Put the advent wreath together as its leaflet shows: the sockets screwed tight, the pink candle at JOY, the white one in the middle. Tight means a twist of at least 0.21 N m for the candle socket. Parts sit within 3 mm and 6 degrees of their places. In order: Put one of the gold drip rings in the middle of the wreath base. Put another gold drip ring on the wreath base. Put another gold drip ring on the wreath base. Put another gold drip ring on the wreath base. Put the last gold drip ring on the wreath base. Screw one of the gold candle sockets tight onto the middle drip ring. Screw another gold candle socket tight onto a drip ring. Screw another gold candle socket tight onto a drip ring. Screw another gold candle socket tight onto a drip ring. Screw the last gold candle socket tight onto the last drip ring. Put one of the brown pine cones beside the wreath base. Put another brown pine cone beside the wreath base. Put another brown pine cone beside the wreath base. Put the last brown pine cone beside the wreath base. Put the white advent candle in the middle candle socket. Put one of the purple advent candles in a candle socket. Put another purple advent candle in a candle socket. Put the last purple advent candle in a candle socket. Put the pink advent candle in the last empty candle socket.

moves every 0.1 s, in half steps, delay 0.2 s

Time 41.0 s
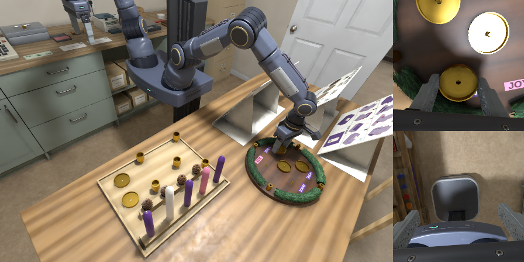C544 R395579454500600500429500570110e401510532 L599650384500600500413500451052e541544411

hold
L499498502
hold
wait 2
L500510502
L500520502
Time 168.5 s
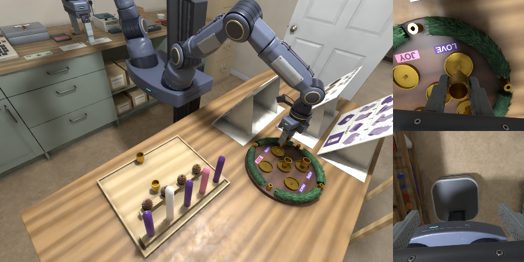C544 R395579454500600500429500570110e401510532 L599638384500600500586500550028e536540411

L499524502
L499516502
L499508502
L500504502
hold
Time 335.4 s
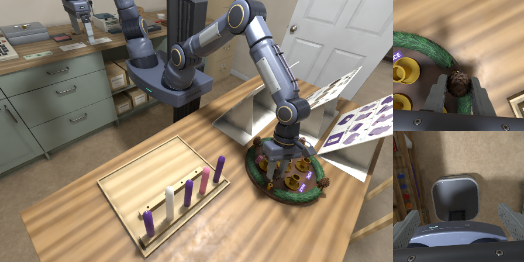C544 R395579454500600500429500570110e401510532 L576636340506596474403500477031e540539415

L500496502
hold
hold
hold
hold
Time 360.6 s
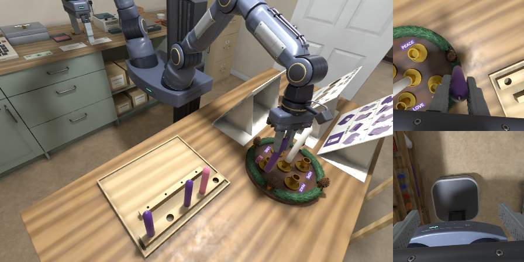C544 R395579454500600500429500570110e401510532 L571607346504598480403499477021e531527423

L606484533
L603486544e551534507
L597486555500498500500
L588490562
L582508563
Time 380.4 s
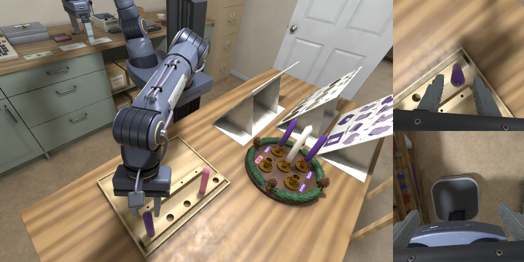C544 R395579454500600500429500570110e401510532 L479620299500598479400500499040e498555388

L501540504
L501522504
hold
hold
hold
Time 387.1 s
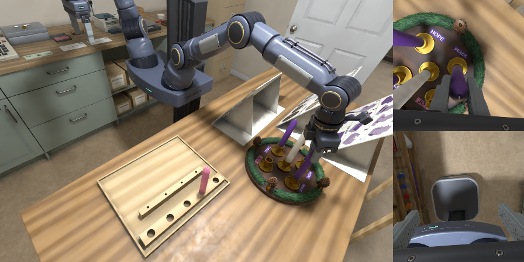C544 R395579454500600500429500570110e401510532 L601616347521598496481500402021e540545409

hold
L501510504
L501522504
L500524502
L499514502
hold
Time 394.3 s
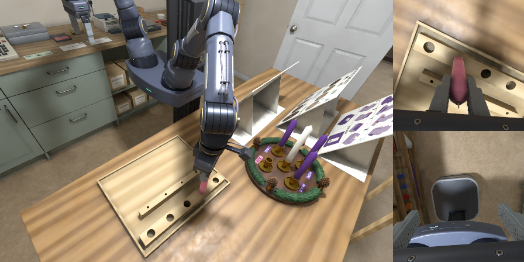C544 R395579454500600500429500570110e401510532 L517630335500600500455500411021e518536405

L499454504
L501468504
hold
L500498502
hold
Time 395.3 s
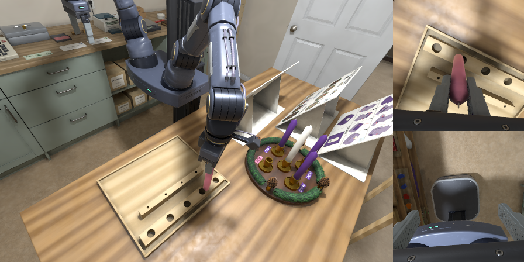C544 R395579454500600500429500570110e401510532 L521620337500600500455500411021e519532409

L598476549500502500500
L598476549500504498500
L598478549
L600478551500502500500
L600476549500502500500e526498523
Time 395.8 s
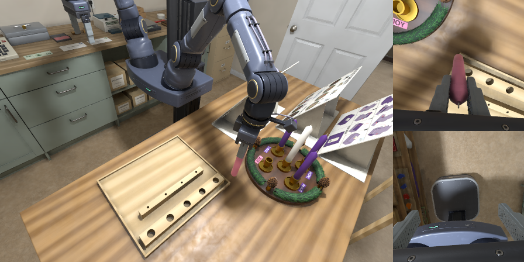C544 R395579454500600500429500570110e401510532 L546615349500600500453500412021e525527418

L597476547500504500500
L595478548
L591482547500502500500
L568502536500502498500
L540520523500502498500
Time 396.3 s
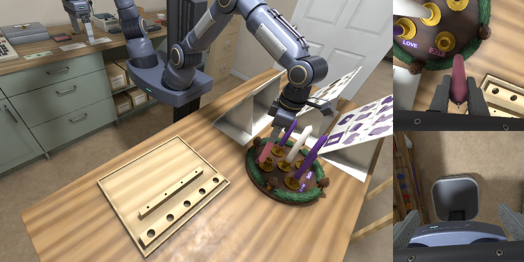C544 R395579454500600500429500570110e401510532 L572610361499600500451500413021e531527423

L517520512
hold
hold
hold
hold
L500504502
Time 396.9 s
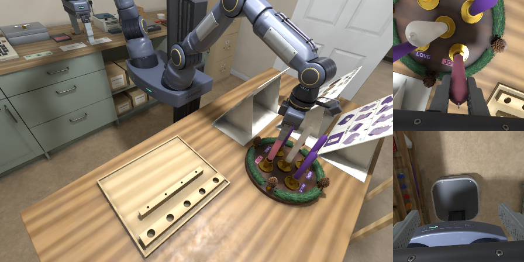C544 R395579454500600500429500570110e401510532 L580613365500600500450500414021e534528423

L500512500
L500516502
L499514502
L499508504
L499502502
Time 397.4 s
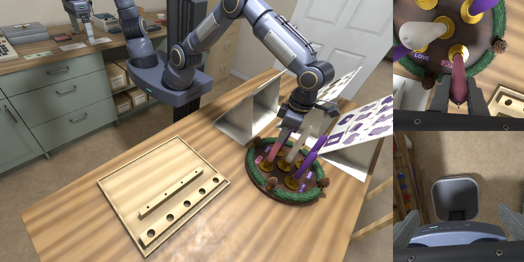C544 R395579454500600500429500570110e401510532 L580615365500600500450500414021e534529423

hold
hold
L500512502
L500524502
L500522502
L500512502
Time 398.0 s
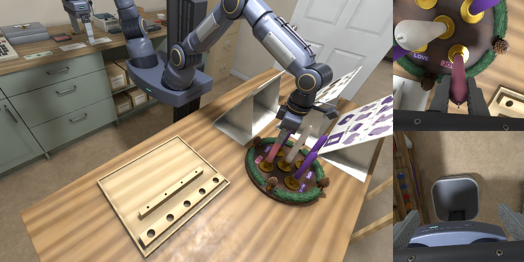C544 R395579454500600500429500570110e401510532 L580617365500600500450500414021e535530422

hold
hold
hold
L500502502500500500519
hold
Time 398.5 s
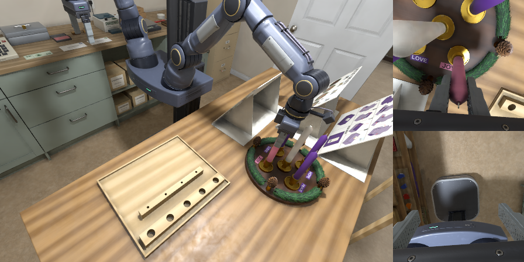C544 R395579454500600500429500570110e401510532 L580621365500600500450500414021e535531421

hold
hold
L499500504
hold
hold
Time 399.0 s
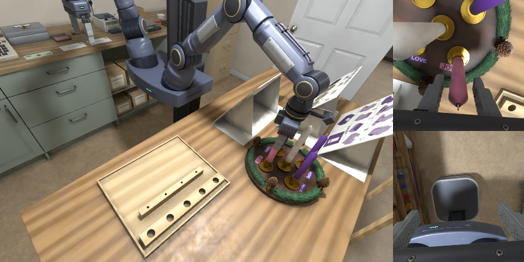C544 R395579454500600500429500570110e401510532 L580621365500600500450500414040e536531421

hold
hold
L500488502500500500540
L500478502500500500540
L499466502500500500540
L497456505500500500540
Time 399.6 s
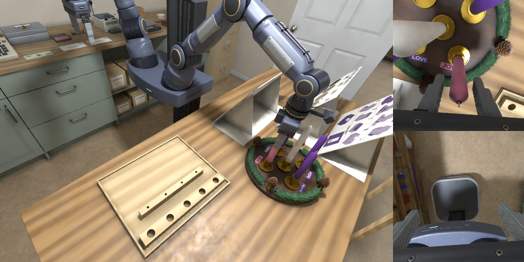C544 R395579454500600500429500570110e401510532 L580620365500600500450500414040e535531421

L486438511498500500540
L474424520498500500540
L456422533500500500540
L444432542502500500540
L439436545500500500529
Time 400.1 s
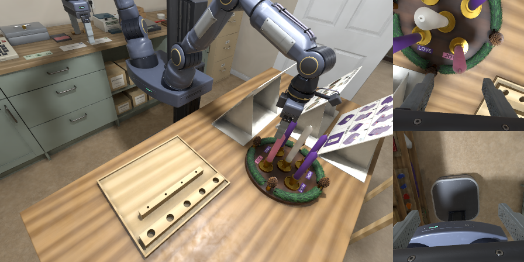C544 R395579454500600500429500570110e401510532 L576605368500600500450500414074e531525426

L437436546
L438436543
L442444542
L456472533
L472502521
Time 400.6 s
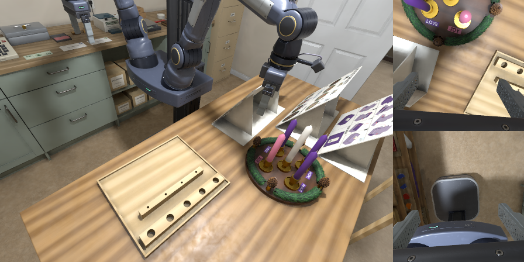C544 R395579454500600500429500570110e401510532 L560588379500600499450500413110e519514441

L488510509
L497504505
hold
hold
hold
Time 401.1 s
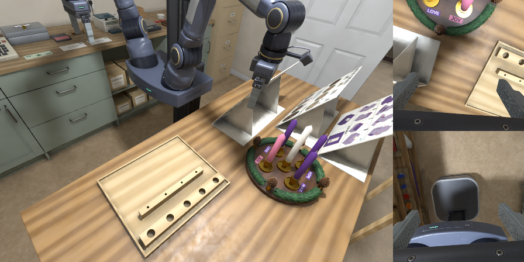C544 R395579454500600500429500570110e401510532 L555587382500600500450500414110e515511447

hold
hold
hold
hold
hold
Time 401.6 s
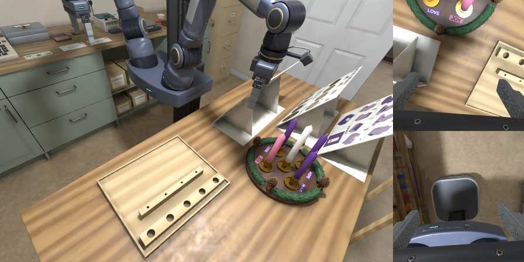C544 R395579454500600500429500570110e401510532 L555587382500600500450500414110e515511447

hold
hold
hold
hold
hold
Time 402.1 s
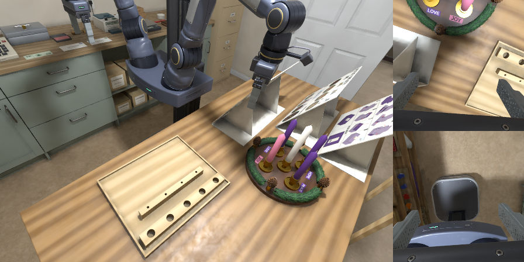C544 R395579454500600500429500570110e401510532 L555587382500600500450500414110e515511447

done
